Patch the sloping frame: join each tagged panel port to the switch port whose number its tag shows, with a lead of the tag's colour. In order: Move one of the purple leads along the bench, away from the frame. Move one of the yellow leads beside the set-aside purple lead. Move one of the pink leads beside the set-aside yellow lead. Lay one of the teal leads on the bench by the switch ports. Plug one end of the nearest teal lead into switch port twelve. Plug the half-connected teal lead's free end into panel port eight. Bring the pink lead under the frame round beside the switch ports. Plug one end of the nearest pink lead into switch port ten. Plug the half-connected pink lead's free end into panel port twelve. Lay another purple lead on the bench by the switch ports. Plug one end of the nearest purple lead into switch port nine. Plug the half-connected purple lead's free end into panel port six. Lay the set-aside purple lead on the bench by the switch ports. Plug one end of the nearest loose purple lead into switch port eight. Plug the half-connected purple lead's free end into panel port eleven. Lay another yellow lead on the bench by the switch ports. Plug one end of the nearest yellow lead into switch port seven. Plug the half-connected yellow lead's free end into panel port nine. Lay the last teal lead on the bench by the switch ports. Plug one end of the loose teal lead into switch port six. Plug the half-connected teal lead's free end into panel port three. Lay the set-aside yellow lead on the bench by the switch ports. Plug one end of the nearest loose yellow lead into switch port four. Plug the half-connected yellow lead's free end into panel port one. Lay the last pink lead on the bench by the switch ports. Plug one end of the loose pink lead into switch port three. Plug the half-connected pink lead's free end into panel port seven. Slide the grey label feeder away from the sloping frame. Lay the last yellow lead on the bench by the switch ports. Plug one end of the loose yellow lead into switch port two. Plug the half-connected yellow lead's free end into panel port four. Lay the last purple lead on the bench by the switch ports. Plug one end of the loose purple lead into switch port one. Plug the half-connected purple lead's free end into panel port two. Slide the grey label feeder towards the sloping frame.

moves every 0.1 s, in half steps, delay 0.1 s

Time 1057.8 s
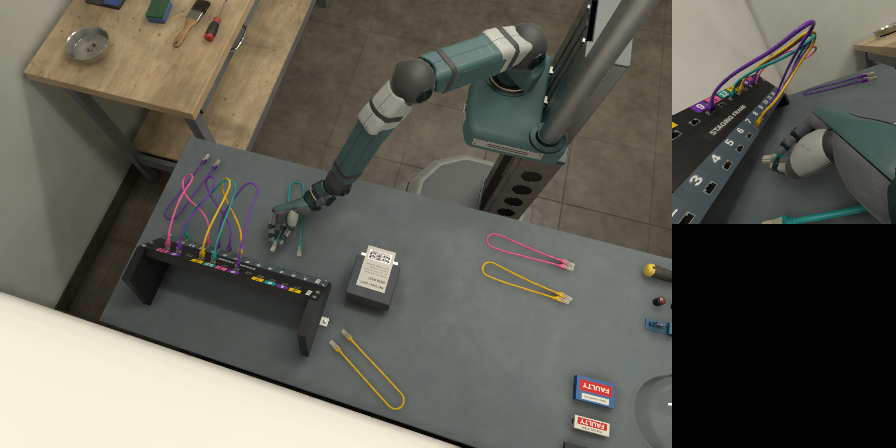C568 R445803360466540415407501538001t516536625i516559626m507544564e535712419

hold
hold
hold
R494490501506498499500
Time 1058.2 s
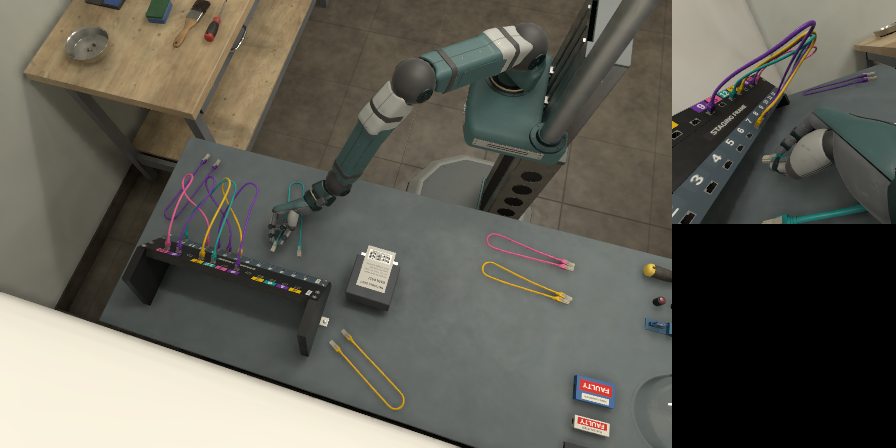C568 R445803360466540415407501538001t516536625i516559626m507544564e535712419

R485482501513498499500
R475470499519496498500
R469464499523494498500
R463458496528492498500t502511497i501489496
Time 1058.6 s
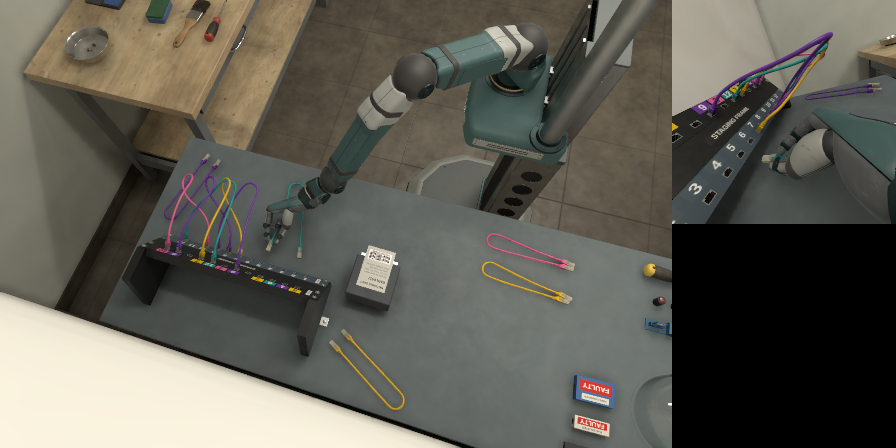C568 R442800360468547418407499536001t516536625i516559626m507544564e535709420

R463460491525492497500t502510497
R469470481517492499500t502511497
R481486474508494498500t502510497m500500499
R486496471504496498500
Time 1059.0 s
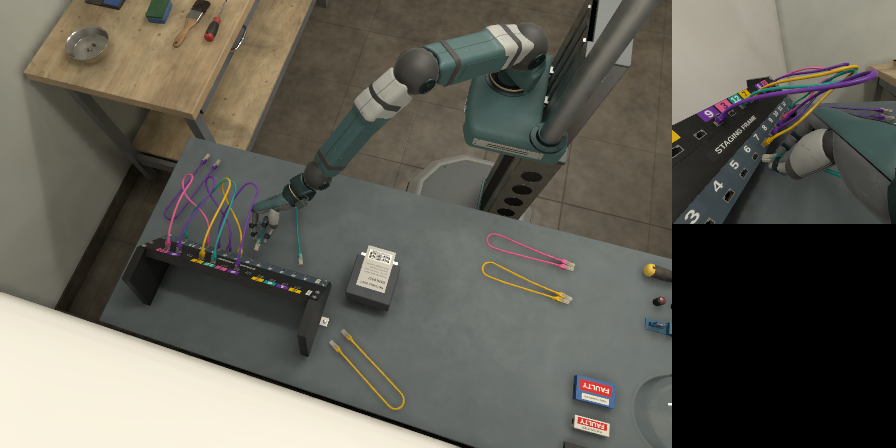C568 R435792357473561425405495530001t516536625i516558626m507545564e536706421

R491498476
R496500486500498500500
hold
hold
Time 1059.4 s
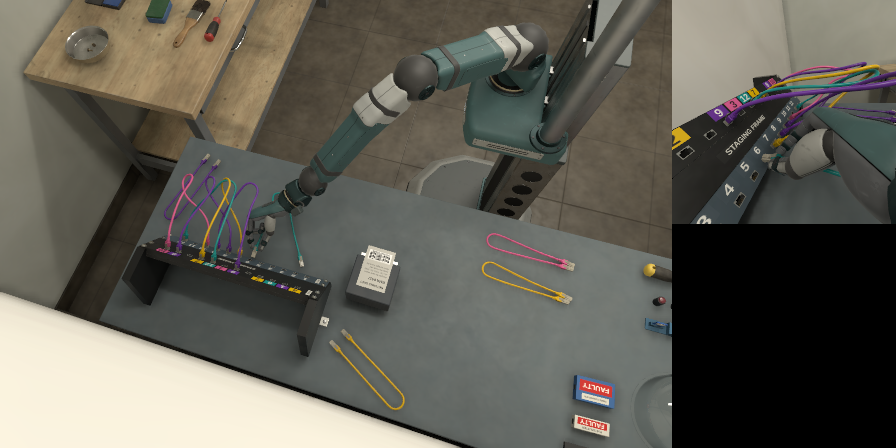C568 R433792352475562426404495528001t517535625i516558626m507545563e536710419

hold
R497498499505498496500
R492498497510498489500
R491498495515496484500
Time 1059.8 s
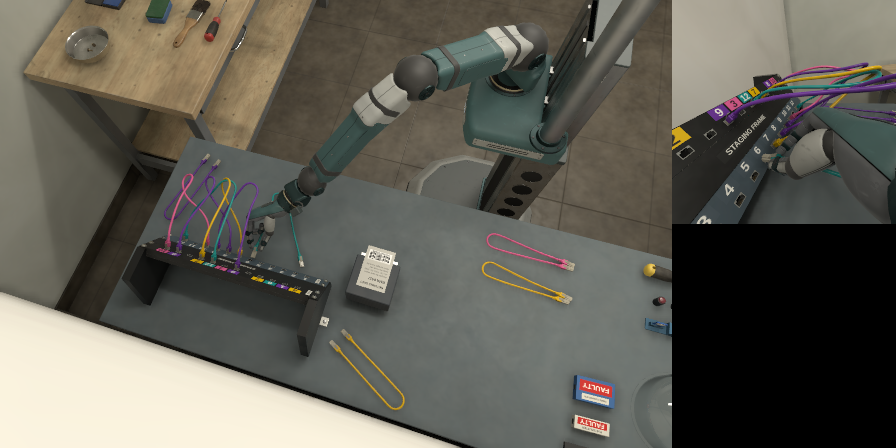C568 R433792352477564427404497527001t517535625i516558626m507545563e536710419

R491500495515496484500
R492504497t500511497i502490497m500500501
R493508499505498496500
R496506500502500499500
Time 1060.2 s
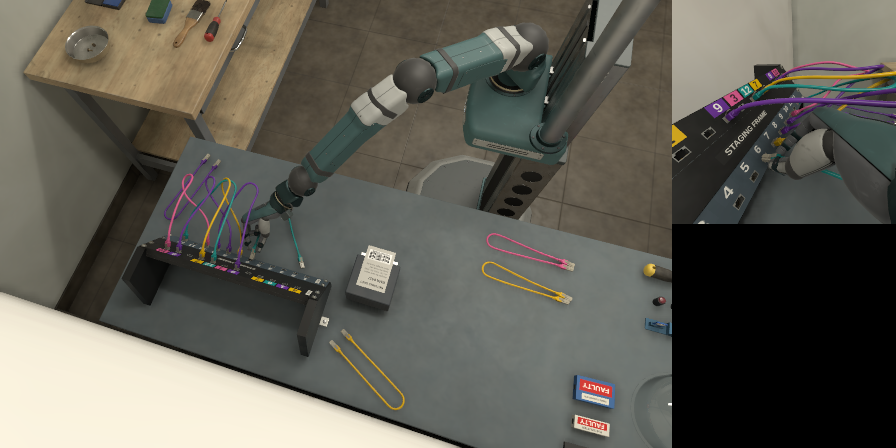C568 R432793351484572432403503526001t516535625i516558626m507545563e535712419

hold
hold
R499504503
R495506504
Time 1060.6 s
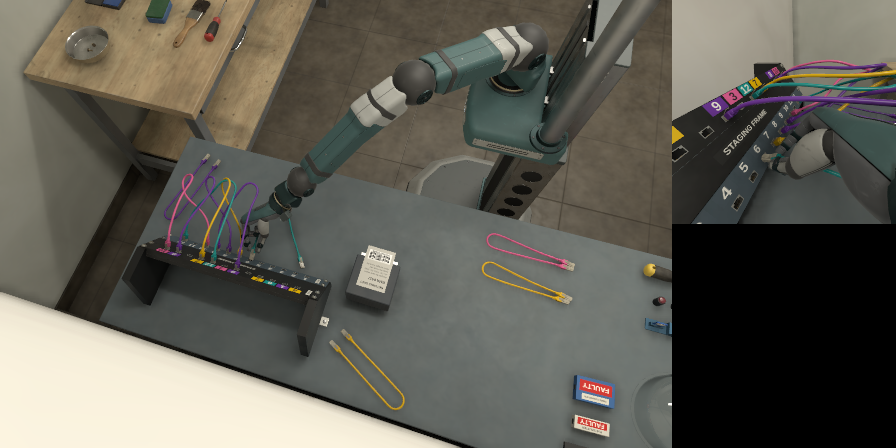C568 R431793351484572432403503526001t516536625i516559626m507545564e535713419

R495506503499502498500
hold
R500500500500500500500
hold
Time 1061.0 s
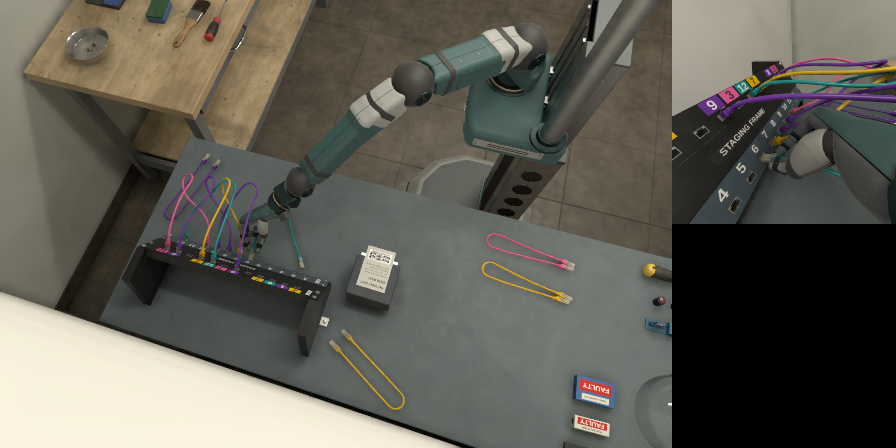C568 R430794352484572432404504526001t516536625i516559626m507545564e535714419

hold
R498500501
hold
R500502500
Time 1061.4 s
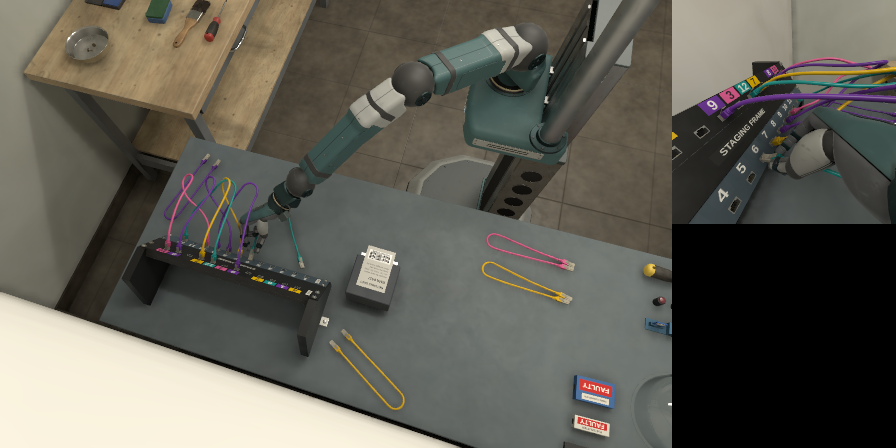C568 R430795352484572432404503526001t516536625i516559626m507545564e535714419

R500502500
hold
hold
R500500500
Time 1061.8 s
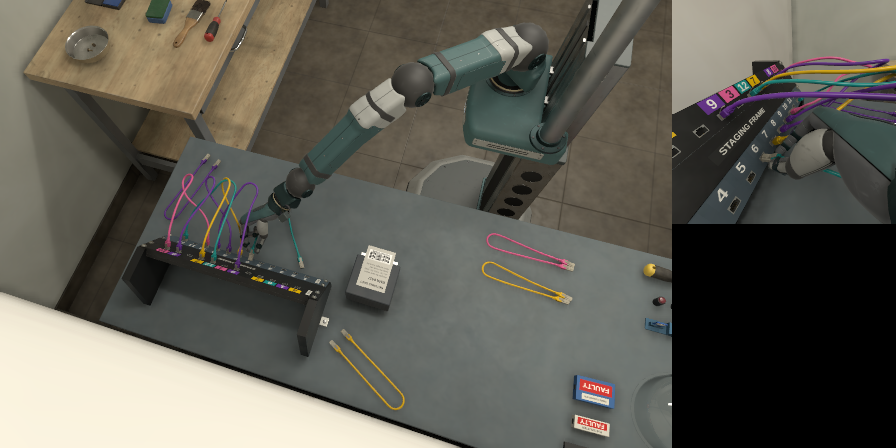C568 R430795352484572432404503526001t516536625i516559626m507545564e534715419

hold
hold
R498498501503500496500
R498498501505500496500
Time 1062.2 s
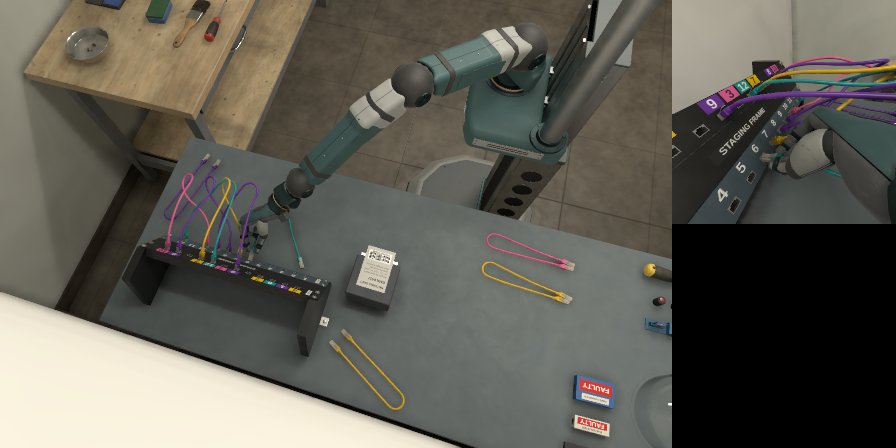C568 R430795352484572432404504526001t516536625i516559626m507545564e534715419

R497498499506498495500
R497498499506498495500
R499498498506498495500
R500500500505498497500
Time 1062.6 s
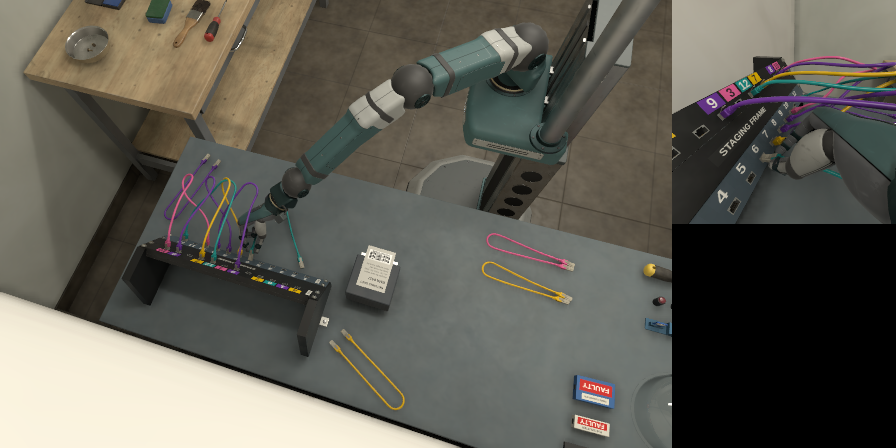C568 R430795351488575435403506525001t516536625i516559626m507545564e534716419

R499500498505496497500
R499500498
R498498496
hold
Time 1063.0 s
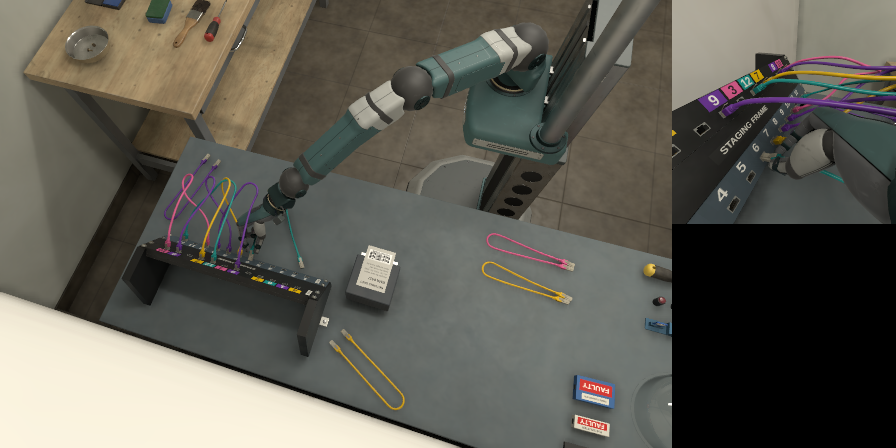C568 R430795351490577437403507523001t516536625i516559626m507545564e534718418

R499500498
R501500497
hold
hold
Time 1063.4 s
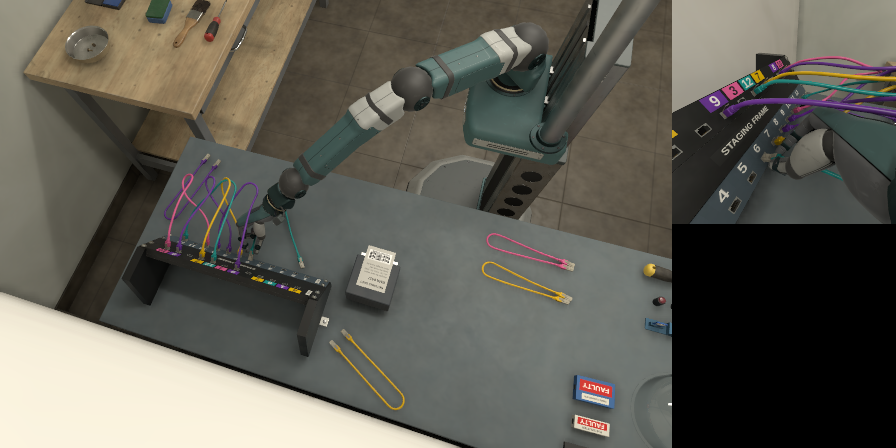C568 R430795351491577437403507523001t516536625i516559626m507545564e534718418

R499500498
hold
hold
R502502499498500501500t500512496i501488496
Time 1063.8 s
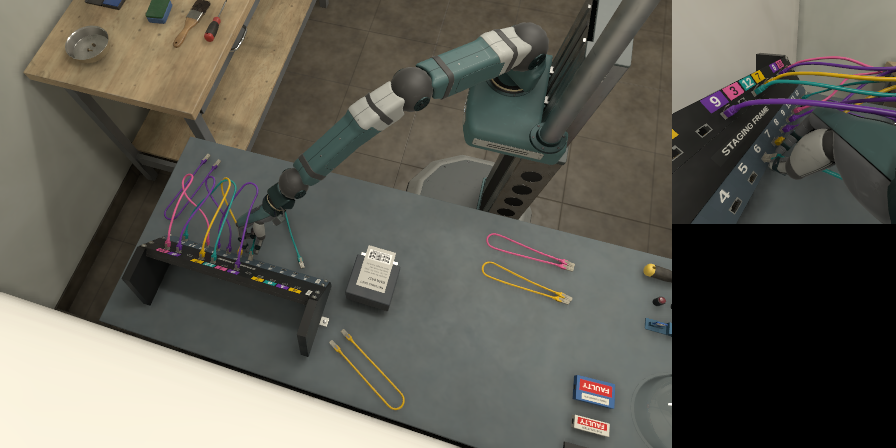C568 R430795351491577437403507523001t516536625i516559626m507545564e534718418

R502502499495502504500t501513496i502486496m500500499
R504502498492504506500t501515495i502484495
R503502496492504506500t501513496i502486496
R503502496492504506500t501515495i502484494
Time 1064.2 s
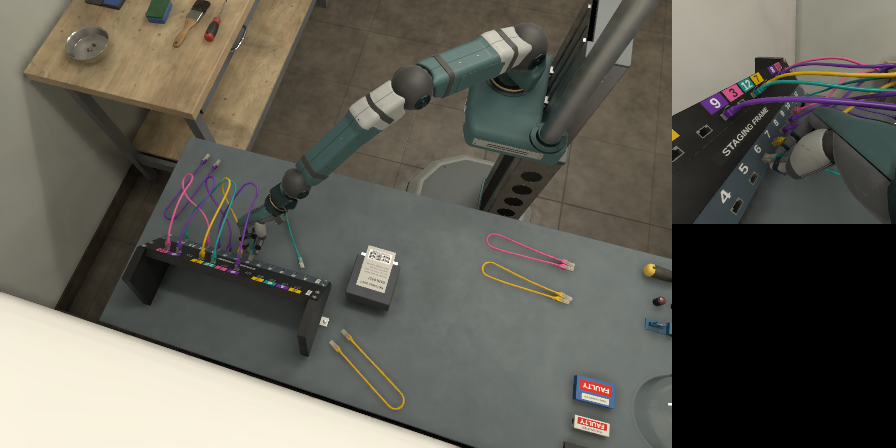C568 R430795350487574434403505525000t515536625i516559627m507545563e534717418

R503502496492504506500t501516495i503483494
R503502496492504506500t502518494i504481493
R504502498493502503500t502519493
R503502496495502503500
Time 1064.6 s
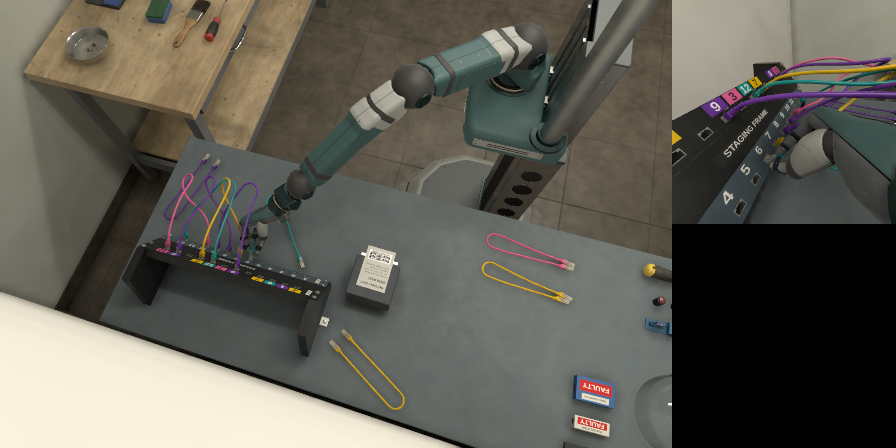C568 R430795350483569430404503527000t515536625i517558627m507545563e535716418

Ri501480492
hold
hold
R501500497
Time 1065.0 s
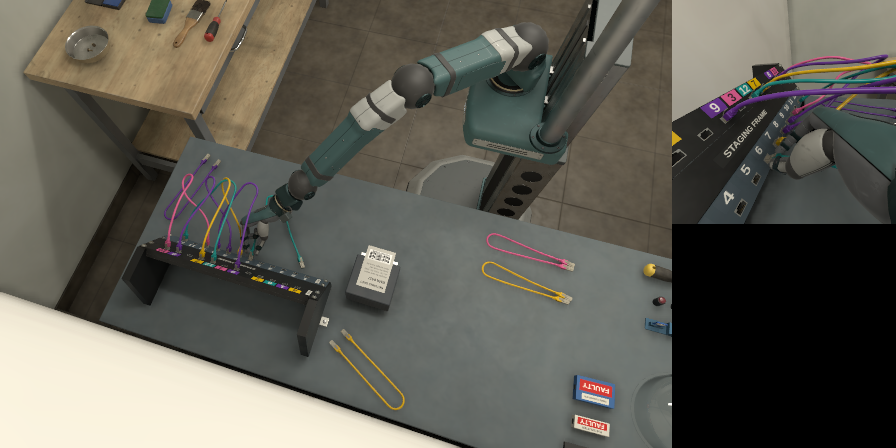C568 R430795350482568429404503527000t516537625i517559627m507545563e535716418

hold
Rt501516494i502483493
Rt500507497i501491496m500500502
R500500500t500497499i500501498m500499508
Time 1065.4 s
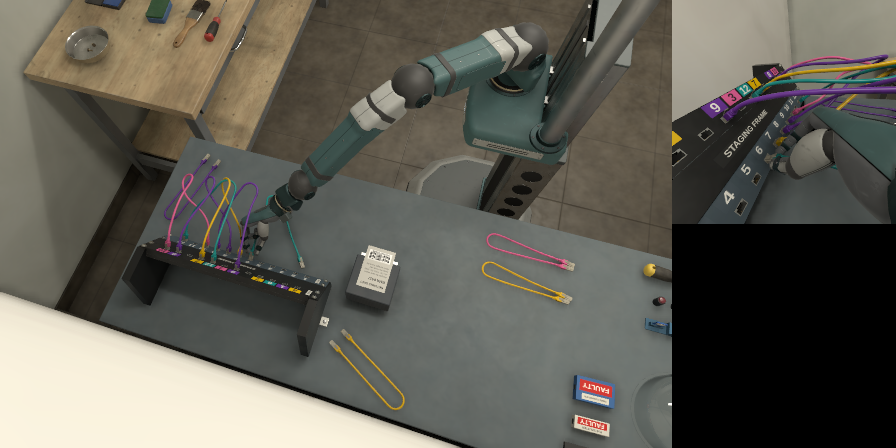C568 R430795350482568429404503527000t515537625i516559626m507545563e535716418

Rt500493500i500505499m499499510
R501500502498500501500t500493500
R503500505495502504500i499504500m499500505
R503500507492504506500t500498500i499504500
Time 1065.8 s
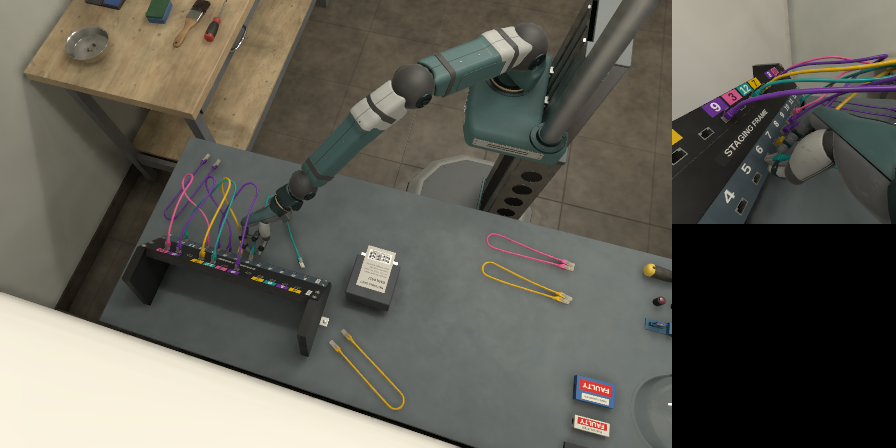C568 R431795350481568429404502528008t515530624i516562625m506543572e535715418

R502502508490504507500m500500503
R502502510489504505500t500501500m500501502
R502504510489504505500
R504504509489504505500i499502501
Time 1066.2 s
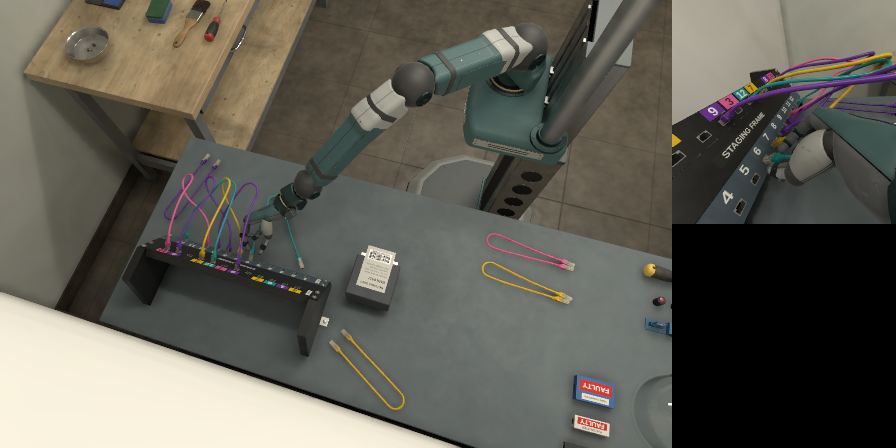C568 R431794351476562425405500530009t515530624i515564625m506543575e535714419

R503504507491504504500
R501504506495502503500
Ri500498500
R501502502m501500499
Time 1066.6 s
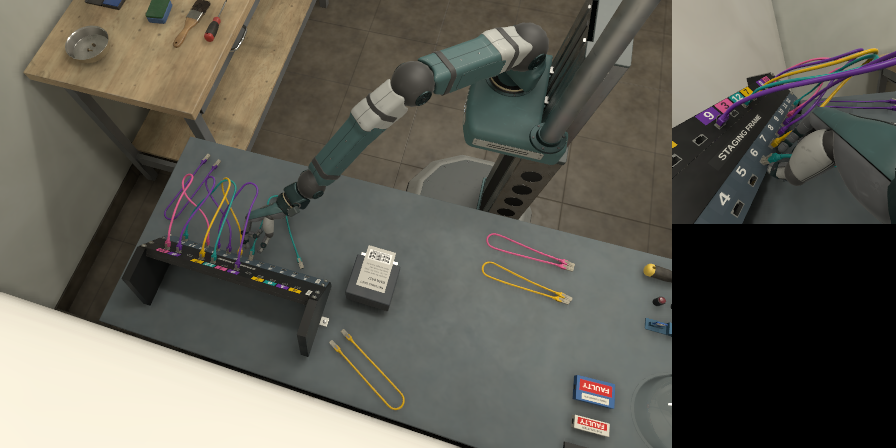C568 R431795352473557422405499532010t515530624i515566626m506544575e534714419

Rt500505500i501493500m500500499
hold
Ri501493500
Rt500504500i501493500
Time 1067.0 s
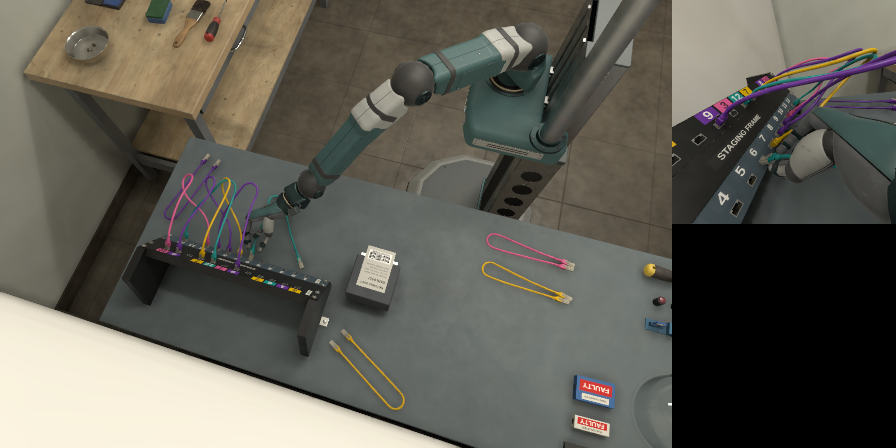C568 R431795353473557422405499532003t515534624i516560626m506544574e534714419

Rt500504500i500498499
Rt500504500i500499499
Rt500501500i501496499
Rt500504498i501491498m500500499
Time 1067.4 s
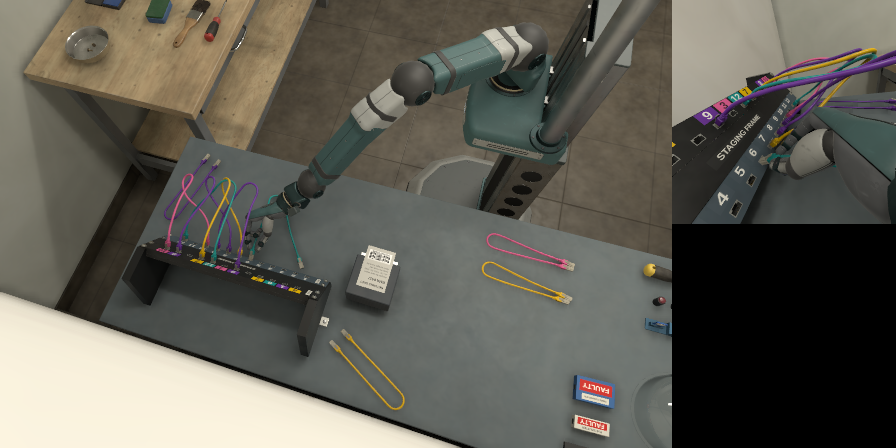C568 R431795353473557422405499532000t515537625i516559626m506544574e534714419

Rt501506497i502488497m500500497
Rt501506498
R501500497m500500497
R500498496m500500497
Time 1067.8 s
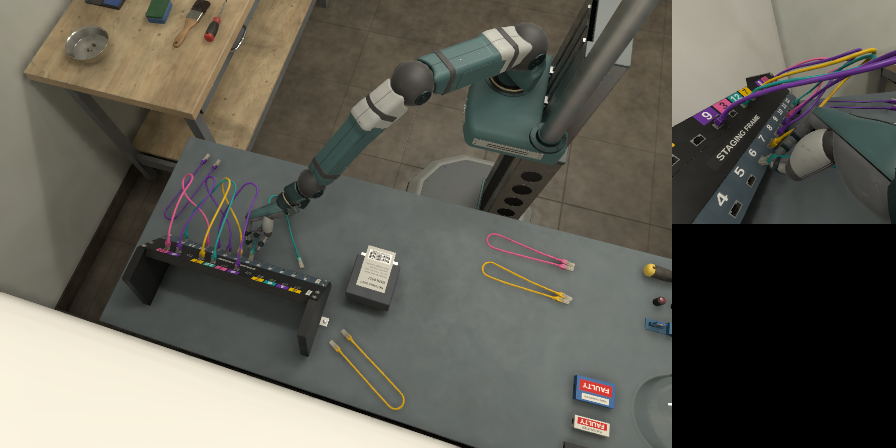C568 R431795353473557422405499532000t515537624i516556626m506544572e534714419

R501496493m500500497
R500494491m500500497
R499494489
R499498489
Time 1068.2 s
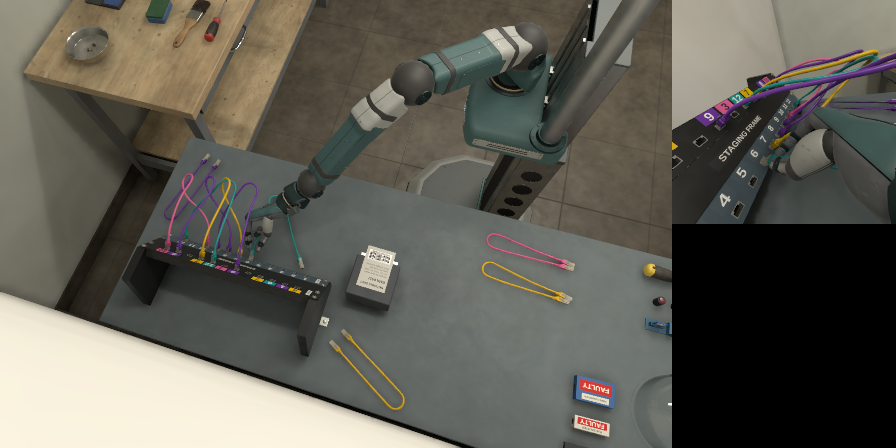C568 R431794352473557422405499532000t515536624i516555626m506544568e535714419

R499502489500498500500
R499504489
R499504487
R498504486
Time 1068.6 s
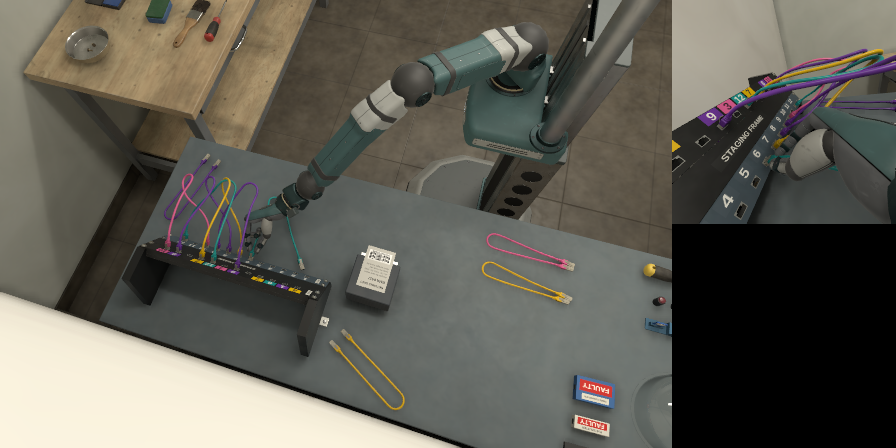C568 R431794351473557422405499532000t515536624i516555626m506544568e535715419

R496506486
hold
hold
hold
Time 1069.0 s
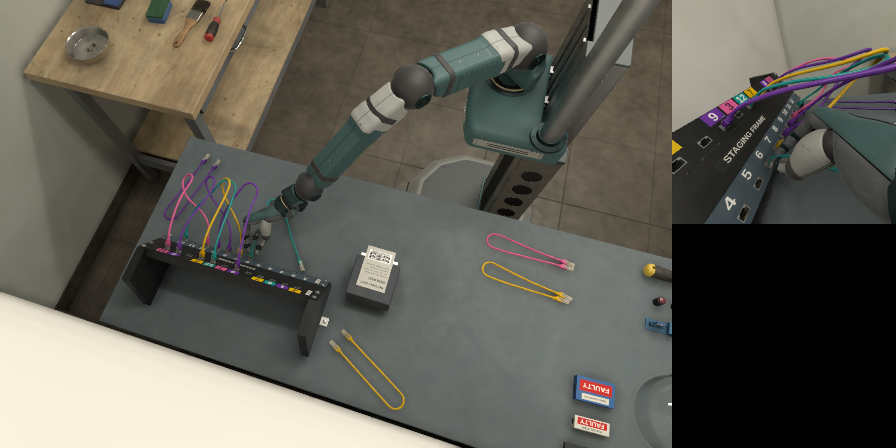C568 R430794350473557422405499532000t516536624i516555626m506544568e534716418

hold
R502502499
R504498503
R504498503
